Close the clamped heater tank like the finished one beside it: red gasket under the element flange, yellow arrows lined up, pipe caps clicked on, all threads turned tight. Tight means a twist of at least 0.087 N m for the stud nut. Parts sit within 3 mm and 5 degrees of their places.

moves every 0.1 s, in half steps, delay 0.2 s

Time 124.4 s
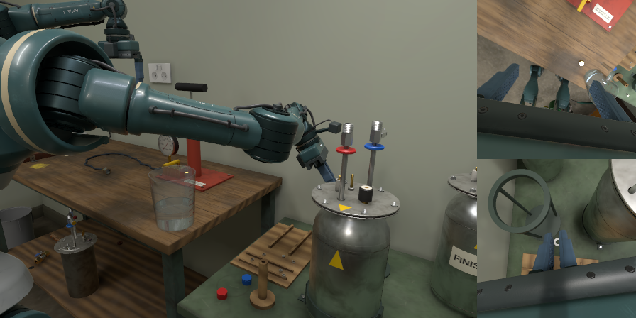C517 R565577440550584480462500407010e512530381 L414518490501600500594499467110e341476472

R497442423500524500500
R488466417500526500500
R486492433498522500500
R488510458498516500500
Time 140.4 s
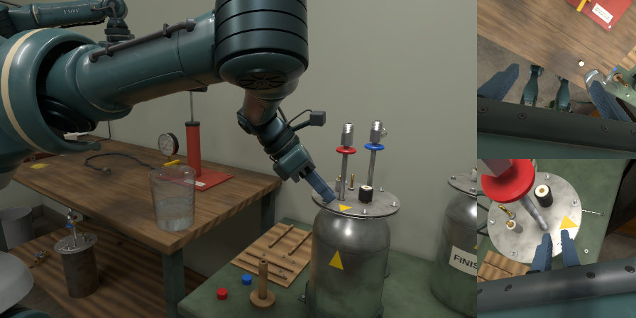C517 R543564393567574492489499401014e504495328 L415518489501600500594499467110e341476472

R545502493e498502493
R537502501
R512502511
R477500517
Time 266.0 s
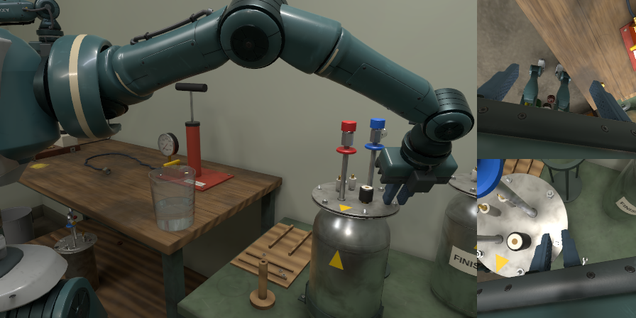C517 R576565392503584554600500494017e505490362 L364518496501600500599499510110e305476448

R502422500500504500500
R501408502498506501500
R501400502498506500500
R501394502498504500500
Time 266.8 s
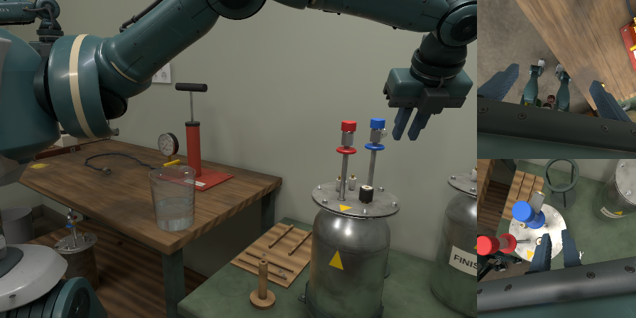C517 R576529392506586551599500489017e498473365 L364518496501600500599499510110e305476448

R500412535489500501500e506480557
R494462556485494502500e507484555
R490516572483490502504e501480552
R486556573485488500500
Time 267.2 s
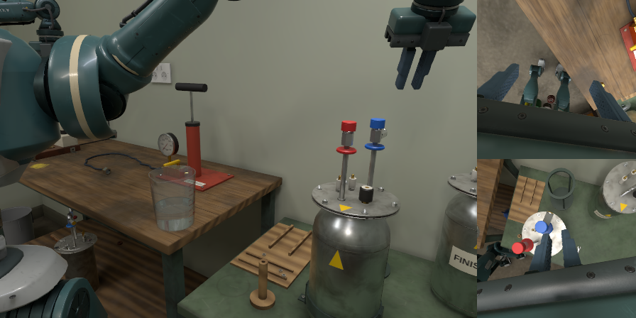C517 R576508397506589545599499488017e498467375 L364518496501600500599499510110e305476448

R482576565492488500503
R476580562496490501500
R473578565498492500503
R467576568502494500500
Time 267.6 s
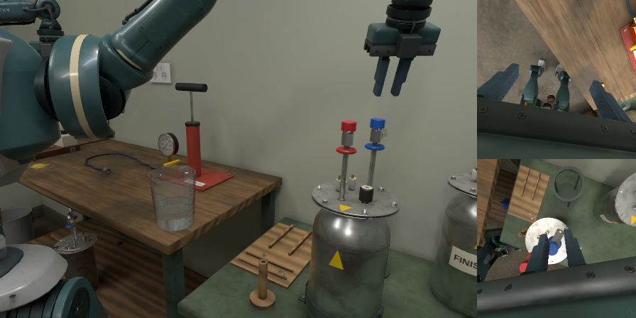C517 R573517413502593536600499496024e497463384 L364518496501600500599499510110e305476448

R460572568504496499500
R458570568506500500500
R455568565508502500505e499496514
R451570564510504500500
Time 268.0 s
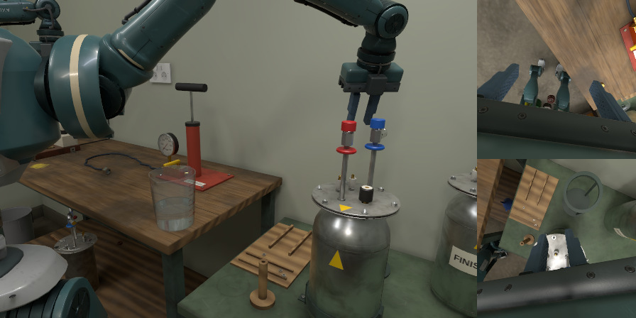C517 R565534428500593536600500500027e497461387 L364518496501600500599499510110e305476448

R450570562509506498503
R449572555508510500500
R448576551508512500500
R448580545506514500500
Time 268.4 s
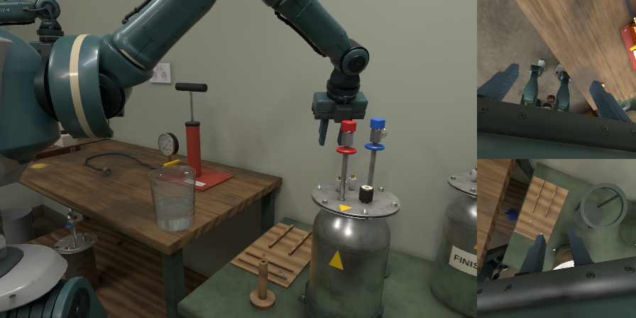C517 R555549442502591541600499497035e497461389 L364518496501600500599499510110e305476448

R449582541504518499505
R450584535502520499500
R453586530502520499500
R456590526500520498500
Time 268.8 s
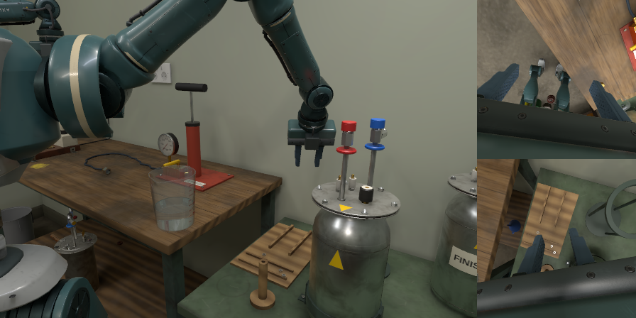C517 R544567452506589545599500486040e500465393 L364518496501600500599499510110e305476448

R457592522500520500500
R458594518500520500500
R463596516498520500500
R466598514498520500500
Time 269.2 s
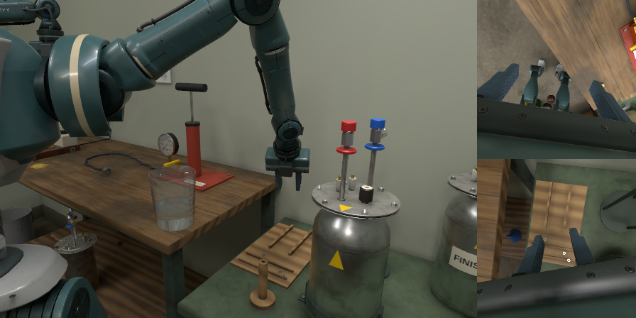C517 R534586458514589543596500471040e505474400 L364518496501600500599499510110e305476448

R468600513498520500500e527590525
R473600510498518501500
R476600504498516501500
R483600502498514500500
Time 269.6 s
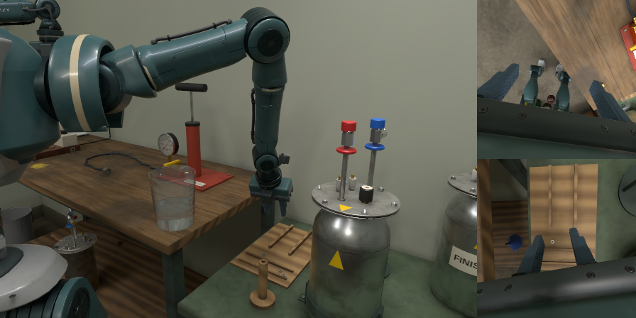C517 R526608461520590539590499456040e511491408 L364518496501600500599499510110e305475448

R487592503500510500500
R491572502500506502500
R495548503
R497524503500502500500
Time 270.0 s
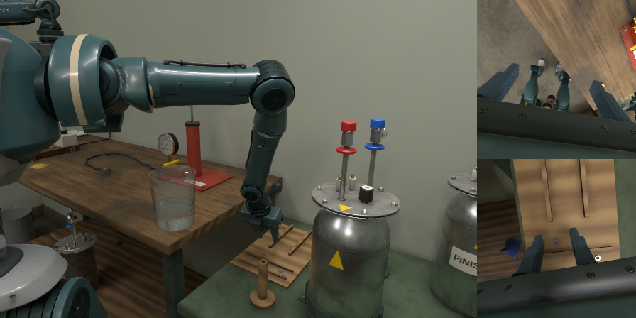C517 R522630461523591536585499447040e515515405 L364518496501600500599499510110e305475448

hold
hold
hold
hold
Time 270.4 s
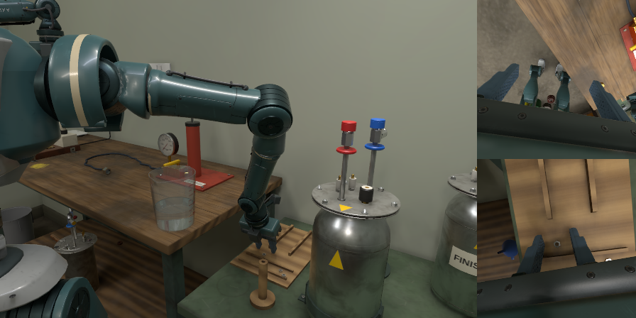C517 R522637462523591535583500445040e514523403 L364518496501600500599499510110e305475448

R500488500502492499500
R498476501507484496500
R491466504512478493500
R484460504516474494500
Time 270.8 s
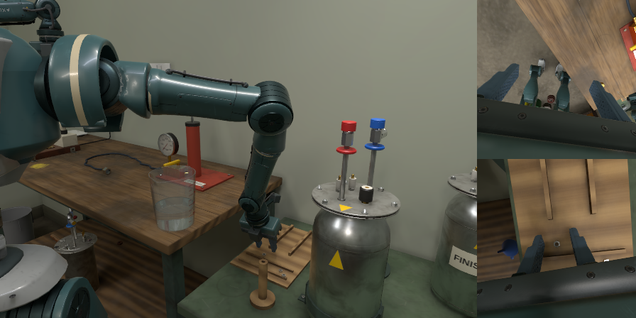C517 R522635462523590537586500448040e514522403 L364518496501600500599499510110e305475448

R480462505518470494500
R478472505520470495500
R481496503522470495500
R481518503521470497500
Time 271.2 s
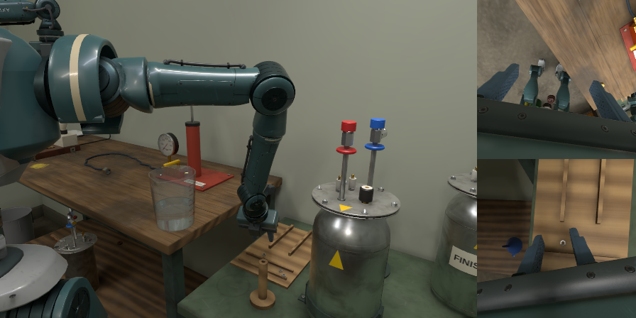C517 R518627462519584551594499467040e514513406 L364518496501600500599499510110e305475448

R479532503519468499500
R476534504516466500500
R473528508513464499500
R472518512510464500500
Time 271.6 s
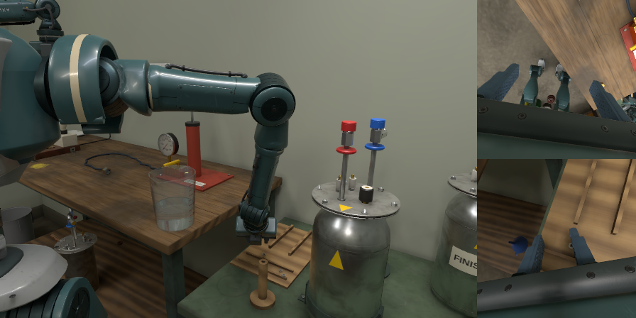C517 R514631463507575566599500489040e515518403 L364518496501600500599499510110e305475448

R472512514510464502500
R470510511508462502500
R470508511508462502500
R472506512508464502500
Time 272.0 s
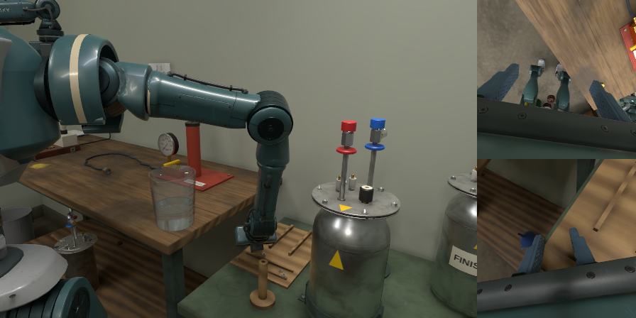C517 R509635465489569571599500515040e514526400 L364518496501600500599499510110e305475448

R473506510507466504500
R475506508505468503500
R482506506503474503500
R491506504503482503500
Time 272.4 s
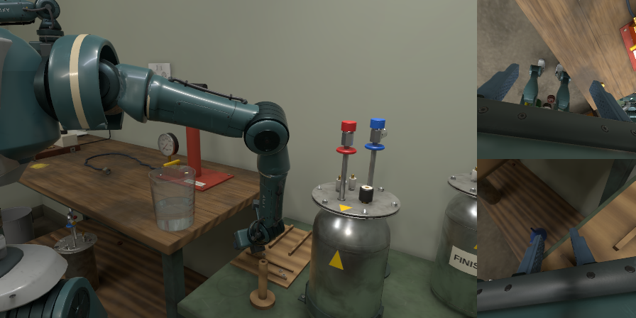C517 R503636468469565570592500540040e512531401 L364518496501600500599499510110e305475448

R496504501
hold
hold
R505498497499508498500
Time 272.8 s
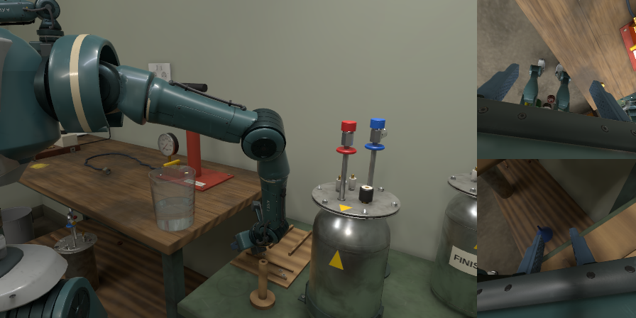C517 R502637469461563567587500550040e511535402 L364518496501600500599499510110e305475448

R514494495497518497500
R523488491497526497500
R532484489497534497500
R534482488495538497500
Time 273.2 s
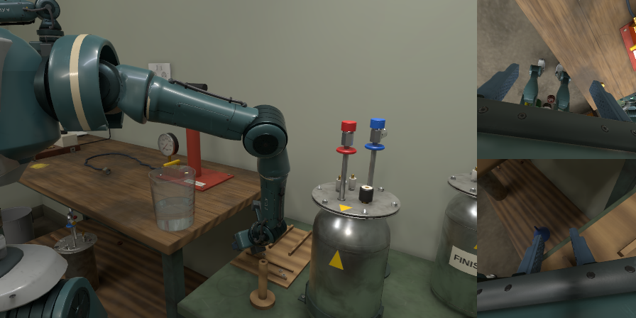C517 R504636468468565569591500542040e512533401 L364518496501600500599499510110e305475448

R534482486494538499500
R532484485494538499500
R532486487494540499500
R530490489496540499500
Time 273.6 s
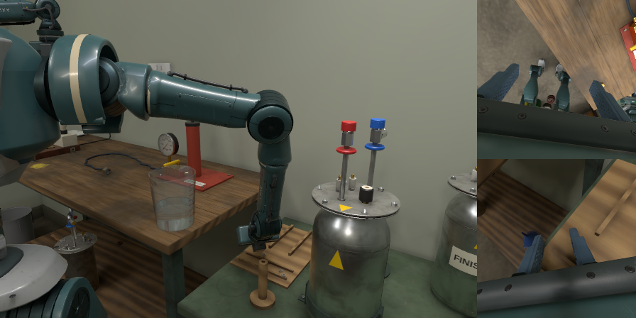C517 R510633465488568573599500516040e514526400 L364518496501600500599499510110e305475448

R528496488496538499500
R527502490494538499500
R527508492494538500500
R522516495494538500500
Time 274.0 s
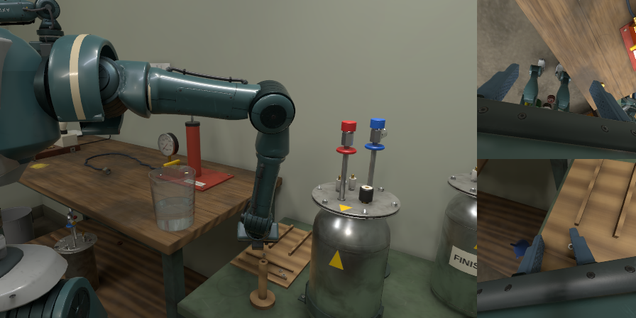C517 R516631462509570570599500487040e514521401 L364518496501600500599499510110e305475448

R519518499494536500500
R512516501496528501500
R506512500498518501500
R502506499498510501500
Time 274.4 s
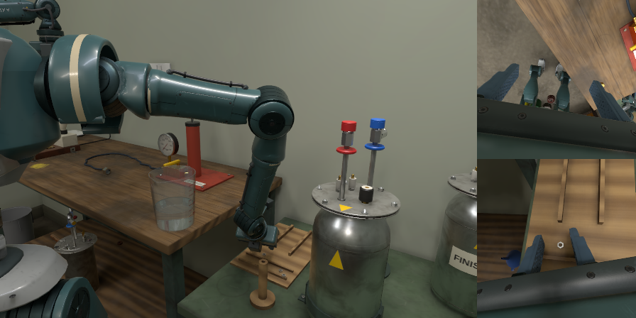C517 R520634461526574562592499462040e514524401 L364518496501600500599499510110e305475448

hold
R500500500500500500500
hold
hold
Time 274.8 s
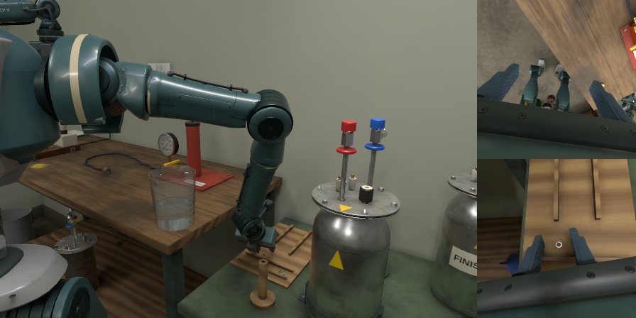C517 R521636461530575560590500456040e514526400 L364518496501600500599499510110e305475448

R498504500500500500491
R499508498500500500482
R499510498
R499512498502500499491
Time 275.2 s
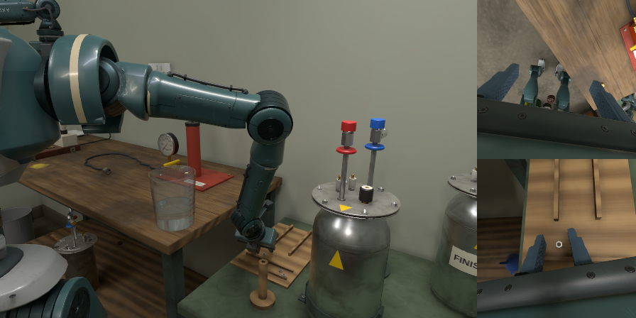C517 R520636461529575560590500456030e514526400 L364518496501600500599499510110e305475448

R497516497
R497520497500500500500
hold
R500506500
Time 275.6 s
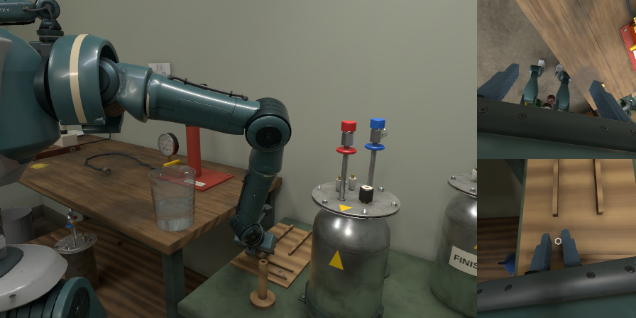C517 R520639460530574560590500456017e513529399 L364518496501600500599499510110e305475448

hold
R500506500500500500483
hold
hold
hold
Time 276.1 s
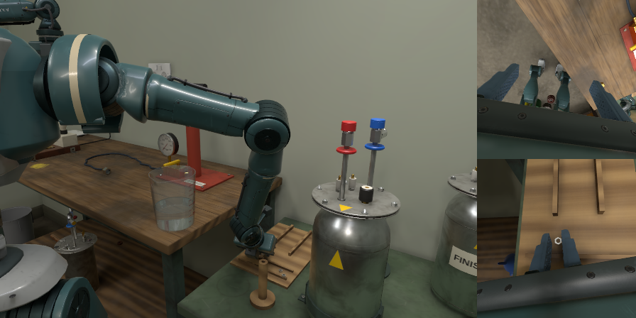C517 R520640461530573561590500456013e513531399 L364518496501600500599499510110e305475448

hold
hold
R503490497498502501500
R505474497498506501500
R508456500500514500500
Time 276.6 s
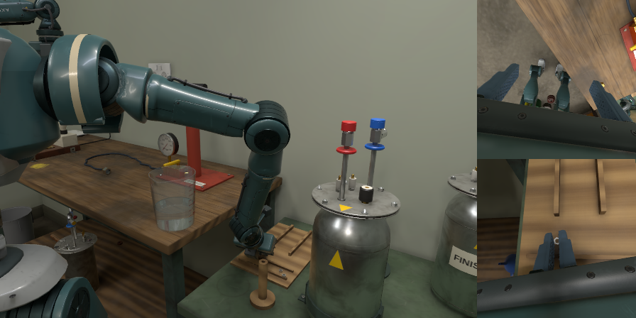C517 R520640461530573561590500456009e513531398 L364518496501600500599499510110e305476448

R511448497500524500500
R518442492498532500500
R527438490499536498500
R533436490500538498500
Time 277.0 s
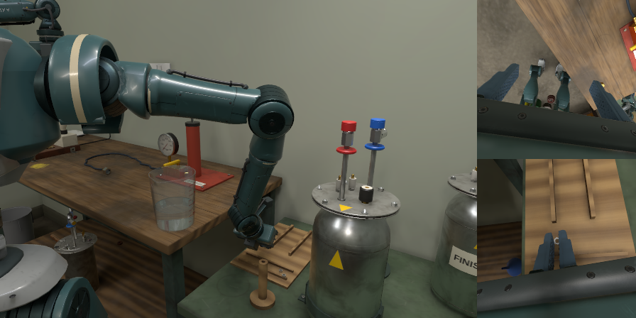C517 R521631460536574557585500447009e514522402 L364518496501600500599499510110e305475448

R536438488500538500500
R538440487500536500500
R538442487500536498500
R536444486500538500500
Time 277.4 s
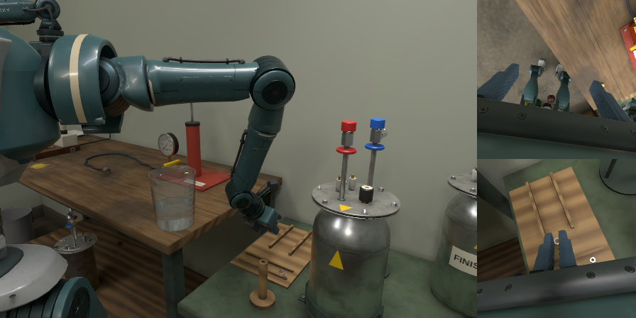C517 R528618458550574545567500426009e514508407 L364518496501600500599499510110e305475448

R536446486500538500500
R535448484500538500500
R533450483500536498500
R531452485499536498500
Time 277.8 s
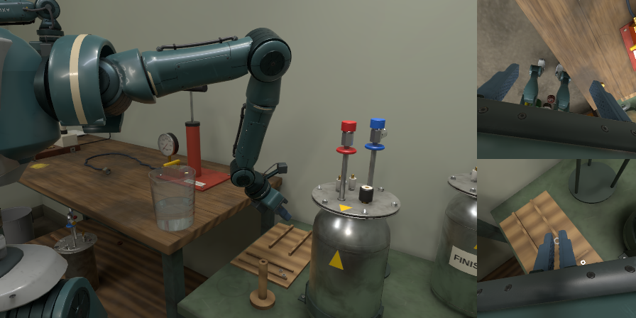C517 R535605455560574530544500410009e512496411 L364518496501600500599499510110e305475448

R529454484498538500500e489468501
R529456484500538500500e489470501
R529456484500538500500
R525458482500536500500
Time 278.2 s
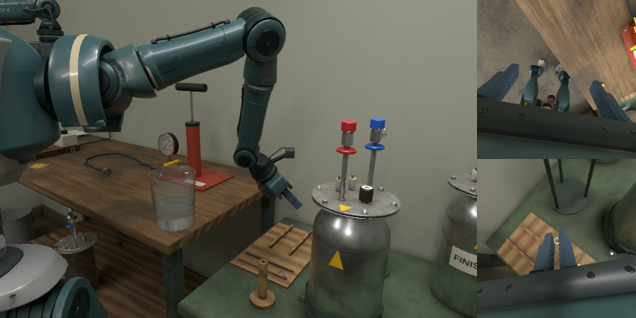C517 R542595451566574511517500402009e509487412 L364518496501600500599499510110e305475448

R523458481500536500500
R525458482498538500500
R523458481498538500500
R522460479500538498500
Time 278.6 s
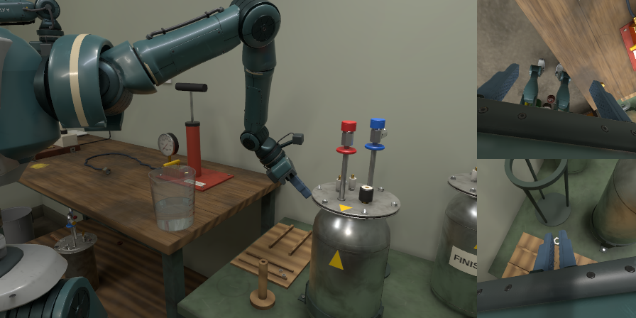C517 R547585448567574493490500401009e506480413 L364518496501600500599499510110e305475448

R522460477500536498500
R523460475500536500500
R521458472500538500500
R522458468498538500500
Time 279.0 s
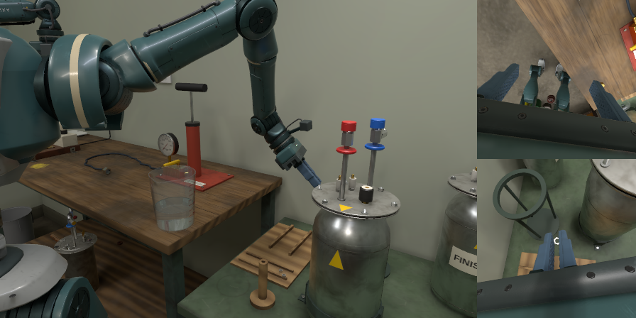C517 R552576444563574475463500407009e505477413 L364518496501600500599499510110e305475448

R521458464498536500500
R521458458500536500500
R522458454500538498500
R521460448500538498500
